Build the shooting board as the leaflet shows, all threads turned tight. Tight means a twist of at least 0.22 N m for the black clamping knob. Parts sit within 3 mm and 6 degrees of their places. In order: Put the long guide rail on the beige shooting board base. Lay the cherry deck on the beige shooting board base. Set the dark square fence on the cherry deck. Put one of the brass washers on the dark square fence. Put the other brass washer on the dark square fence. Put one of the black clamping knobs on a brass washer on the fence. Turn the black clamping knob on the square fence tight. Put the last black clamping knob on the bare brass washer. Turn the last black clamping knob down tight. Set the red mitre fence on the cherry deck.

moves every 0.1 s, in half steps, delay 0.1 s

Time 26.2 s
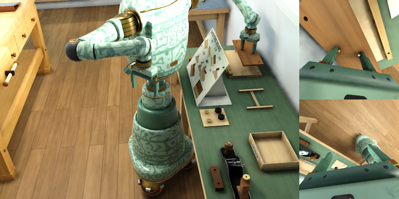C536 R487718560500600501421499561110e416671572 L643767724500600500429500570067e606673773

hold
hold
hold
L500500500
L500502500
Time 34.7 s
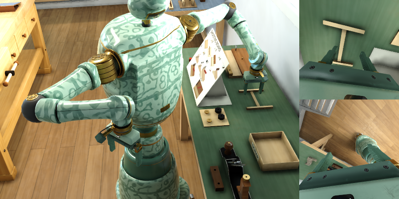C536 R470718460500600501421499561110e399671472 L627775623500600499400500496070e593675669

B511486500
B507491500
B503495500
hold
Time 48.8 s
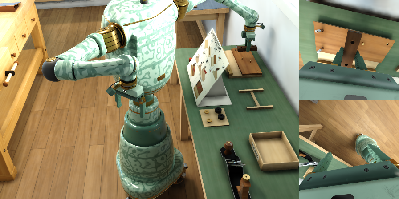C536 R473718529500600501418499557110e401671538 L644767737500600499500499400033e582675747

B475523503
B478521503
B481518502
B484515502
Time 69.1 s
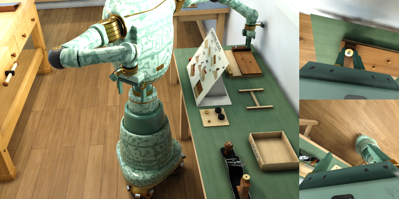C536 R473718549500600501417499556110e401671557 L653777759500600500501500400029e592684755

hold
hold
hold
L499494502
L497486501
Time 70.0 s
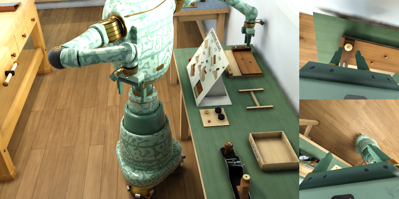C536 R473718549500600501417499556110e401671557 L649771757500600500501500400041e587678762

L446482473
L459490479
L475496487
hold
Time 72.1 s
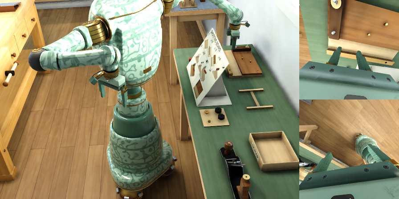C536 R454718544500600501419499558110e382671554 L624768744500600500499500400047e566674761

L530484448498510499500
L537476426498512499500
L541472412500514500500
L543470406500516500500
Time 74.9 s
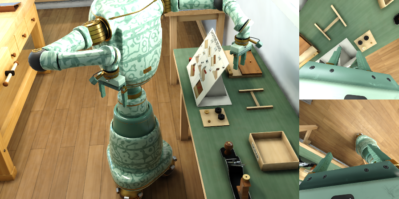C536 R454718544500600501419499558110e382671554 L599725613501600499425501434047e589669686

L414514463501514503500
L423542468502512501500
L431566474500510500500
L438580478499506502500
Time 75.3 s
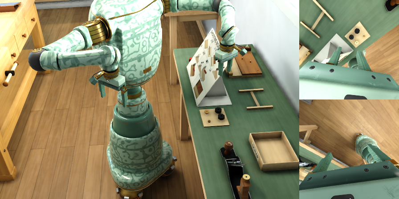C536 R454718544500600501419499558110e382671554 L579733604501600500418501443047e586672676

L444590483499504502500
L452594485
L462600489
L471602493
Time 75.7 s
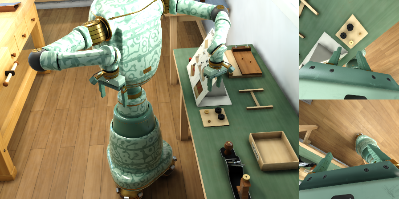C536 R454718544500600501419499558110e382671554 L568754601500600500417500444047e583684670

L477600495
L483592496
L489570498
L493544500
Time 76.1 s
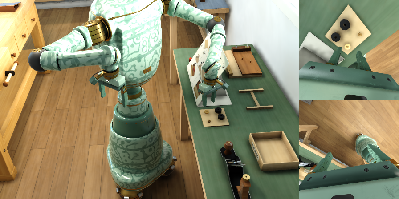C536 R454718544500600501419499558110e382671554 L564773599500600500417500444047e578696667

L496520499
hold
hold
L502500501
hold
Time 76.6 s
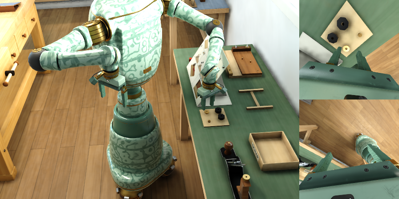C536 R454718544500600501419499558110e382671554 L564776599500600499417500444047e578697667

L501506506
L501514510
L498526513e499506504
L500534514e499512504
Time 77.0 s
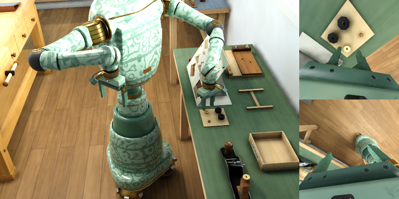C536 R454718544500600501419499558110e382671554 L564778600500600499417500444047e578698668

L500534512
L501530510
L499520504
L499514502
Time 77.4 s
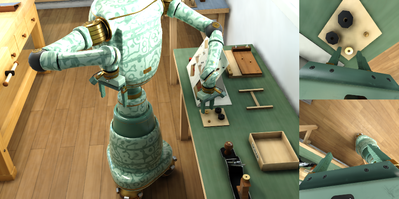C536 R454718544500600501419499558110e382671554 L564785603500600499417500444047e577701669

hold
hold
L500498500500500500460
L500498500500500500460
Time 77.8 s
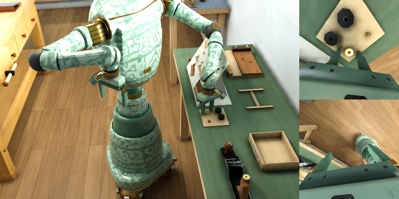C536 R454718544500600501419499558110e382671554 L564787603500600499417500444047e576703669

L500500500500500500461
hold
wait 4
L499494502
L500486500
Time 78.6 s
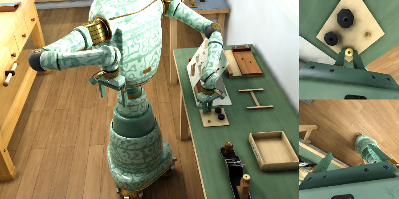C536 R454718544500600501419499558110e382671554 L564787603500600500417500444024e577702669

L507468497
L513450492
L525430483
L540420479
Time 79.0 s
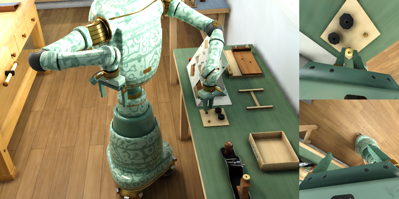C536 R454718544500600501419499558110e382671554 L565780602500600499417500444024e578699669

L550414478
L558412481
L560412492
L560414503
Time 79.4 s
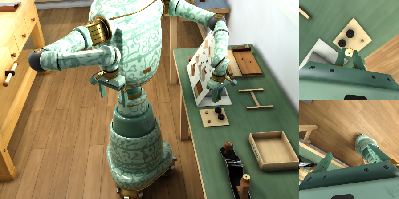C536 R454718544500600501419499558110e382671554 L576762597500600499417500444024e581689668

L564424523
L567436539
L566450556
L564460571
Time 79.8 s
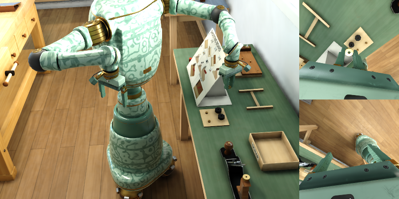C536 R454718544500600501419499558110e382671554 L590745601500600499417500444024e585680674

L558472583
L552480592
L546488597
L542496600
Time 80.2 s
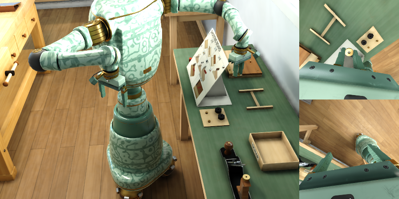C536 R454718544500600501419499558110e382671554 L603738619500600499417500444024e590677691

L538502602
L533506603
L528510602e491496587
L527516601
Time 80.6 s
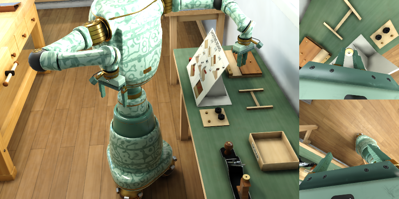C536 R454718544500600501419499558110e382671554 L612738641500600499417500444024e591677711

L527520601
L524524602
L523526604
L521528602
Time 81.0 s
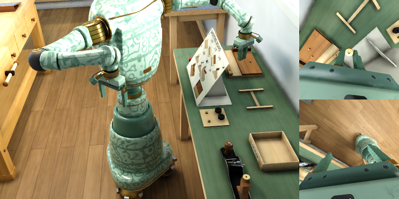C536 R454718544500600501419499558110e382671554 L618743663500600499417500444024e587678729

L520528604
L518526603
L518528603
L517528602
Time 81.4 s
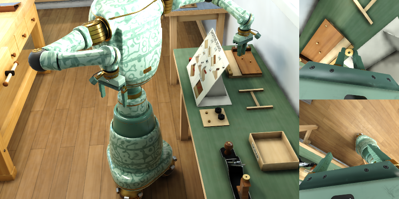C536 R454718544500600501419499558110e382671554 L623749686500600499417500444024e580678743

L516528604
L516528604
L516528604
L514526603
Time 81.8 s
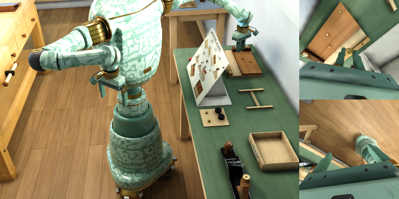C536 R454718544500600501419499558110e382671554 L627757712500600499417499444024e572676754

L513526604
L512528601
L512528601
L511528603
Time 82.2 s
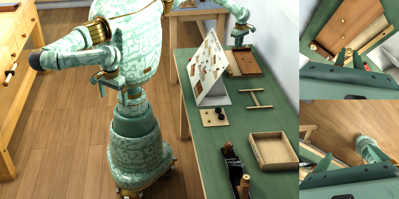C536 R454718544500600501419499558110e382671554 L630762732500600499417499444024e570675757

L512526599
L510522590
L507516567
L504510538
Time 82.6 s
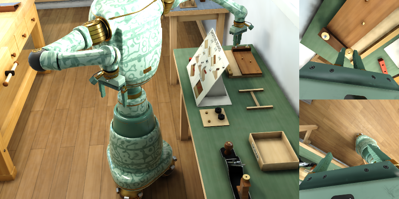C536 R454718545500600501419499558110e382671554 L633769755500600499417499444024e570677757

L502504518
L501502510
hold
hold
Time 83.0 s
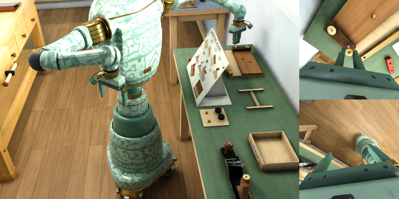C536 R454718544500600501419499558110e382671554 L633770759500600499417500444024e571678756

hold
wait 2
L498498499
hold
hold
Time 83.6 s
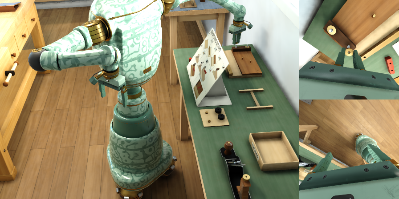C536 R454718544500600501419499558110e382671554 L633770759500600499417500444024e571678756

hold
L501500498
L505502496
L507506497
L503508499
L500508500
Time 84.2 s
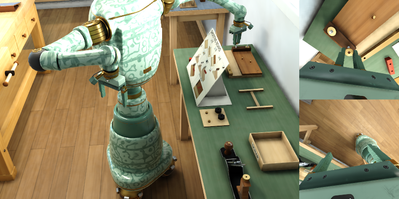C536 R454718544500600501419499558110e382671554 L634771758500600499417500444024e572679755

L500508500
L500508500
L500508500
L499510502
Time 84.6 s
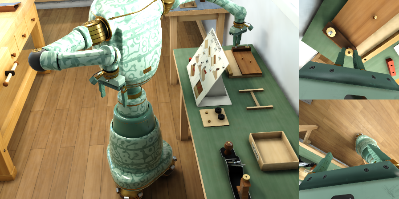C536 R454718544500600501419499558110e382671554 L634773758500600499417500444024e573680754

L497510501
L498508499
L500508500
L500510500
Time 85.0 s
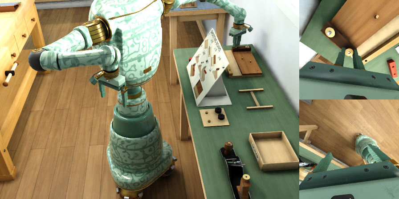C536 R454718545500600501419499558110e382671554 L634775758500600499417500444024e573681753

L500508500
L500508500
L498508499
L498506499
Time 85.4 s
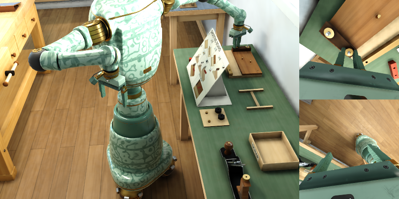C536 R454718544500600501419499558110e382671554 L634777758500600499417500444024e574682752

hold
hold
L500502500500500500517
hold
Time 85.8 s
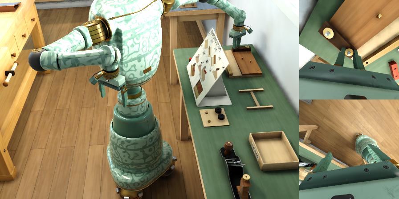C536 R454718544500600501419499558110e382671554 L634778758500600499417500444024e574682752

hold
L498502499
L498498499
L498490499
L501476496
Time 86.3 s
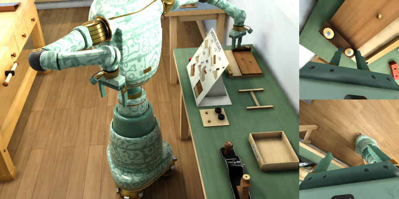C536 R454718544500600501419499558110e382671554 L634778758500600499417500444041e574682752

L504466486
L510464463
L516468436500498500500
L520472415500496500500
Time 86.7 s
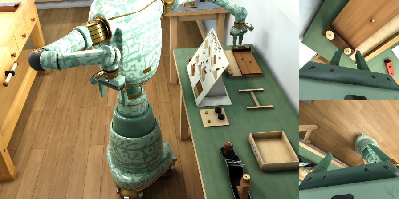C536 R454718545500600501419499558110e382671554 L636770752500600499417500444041e573679754

L521476402500496500500
L520478396500496500500
L519478395500496500500
L515478393498496499514
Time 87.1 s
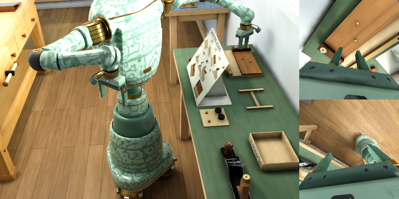C536 R454718544500600501419499558110e382671554 L640766734501600500419500442041e576680750

L509480391499496502500
L505478393499496502500
L503478394500496500500
L498478394500496500500e525496452
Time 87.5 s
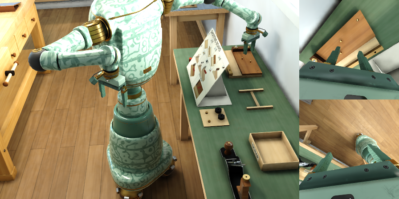C536 R454718544500600501419499558110e382671554 L642761710500600499421500439055e581681741

L494478393
L489476392498496499500
L484478394500496500500
L478478395500496500500
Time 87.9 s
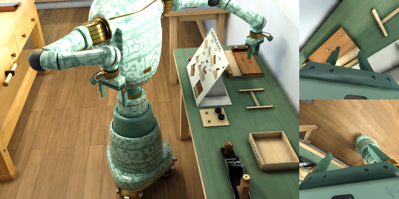C536 R454718544500600501419499558110e382671554 L640755683501600499423500437055e587681727

L475478395
L472478398500498500500
L465478400499498502500
L461478403
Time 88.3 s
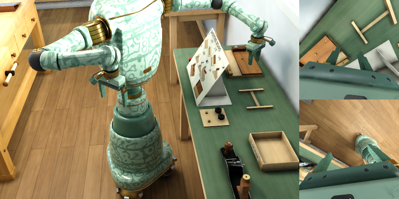C536 R454718544500600501419499558110e382671554 L634750660500600500424500435055e590681715

L458478403498498499500e507486442
L454480403
L449482407500500500500
L443488408
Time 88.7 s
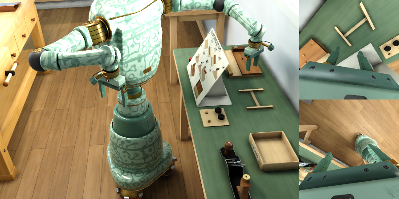C536 R454718544500600501419499558110e382671554 L624746639501600499425500434055e591678701

L439492410
L436496412
L433500413
L431502416
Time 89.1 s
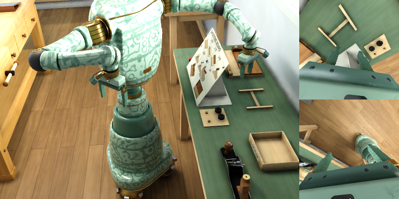C536 R454718544500600501419499558110e382671554 L611744619501600500425500434055e589678686

L427506421
L428518427
L433534434e474514437
L442554445e471524445
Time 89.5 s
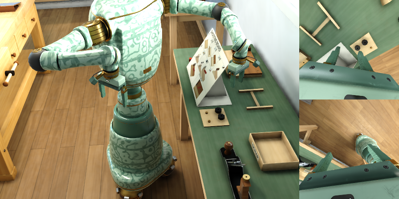C536 R454718544500600501419499558110e382671554 L595748602501600500425500434055e584680671

L454576458
L460588466
L464588471
L470574476
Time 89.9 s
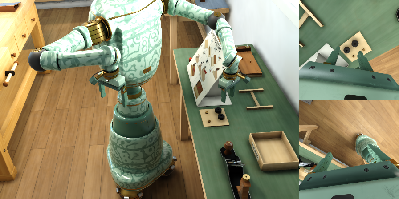C536 R454718544500600501419499558110e382671554 L586762593500600500425500434055e578688663

L479552484
L488530492
hold
hold
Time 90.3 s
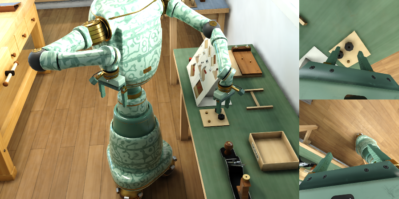C536 R454718544500600501419499558110e382671554 L580775589500600499425500434055e572695658

hold
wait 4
L501500503
hold
hold
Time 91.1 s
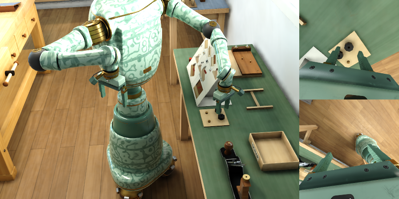C536 R454718544500600501419499558110e382671554 L581774589501600499425500434055e572695658

hold
L498508499
L497518501
L499530502
